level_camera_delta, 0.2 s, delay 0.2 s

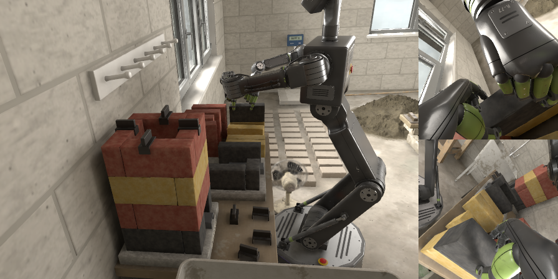R 197 627 1673, -26 96 2, -14 -1 -99, 32, tips 15 15 124, 15 80 125, 6 44 73, -10 41 66, -21 39 59. L 101 626 1687, 0 100 1, -14 1 -99, 34, tips 15 -12 124, 15 -78 125, 7 -44 74, -10 -40 65, -22 -39 59. Base. Camera 813, -3 44 90, 100 7 0

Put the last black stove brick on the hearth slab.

R499491501500500500484t502532493i503468492m500500496r500500496l501500497 L500490500500500500483t502468493i503532492m500500495r500500496l501499495 B500500500
